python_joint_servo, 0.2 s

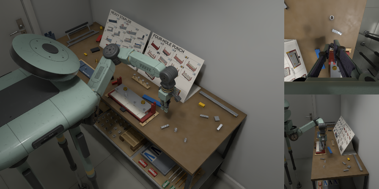R joints -29 109 76 112 68 95 3, 596 -221 141, 1 -1 -100, -100 -1 -1, 11. Torso joints 616. Base. Camera -126 -768 1201, 48 49 -73, 71 -70 0
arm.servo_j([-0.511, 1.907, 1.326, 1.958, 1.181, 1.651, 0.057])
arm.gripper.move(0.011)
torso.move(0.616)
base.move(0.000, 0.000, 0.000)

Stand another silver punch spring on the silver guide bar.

arm.servo_j([-0.659, 1.894, 1.260, 2.071, 1.141, 1.671, 0.077])
arm.gripper.move(0.000)
